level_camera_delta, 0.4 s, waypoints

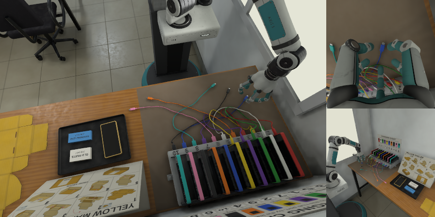R 408 724 379, -12 99 -4, 12 -3 -99, 61, tips 0 -39 147, 37 -12 146, 23 31 146, -22 31 146, -37 -12 146. Base. Camera 1599, -2 92 39, 100 2 0

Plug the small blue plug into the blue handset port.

R493510493499473499501t500500500i500501501m500500500r500500500l500501500 B500500500
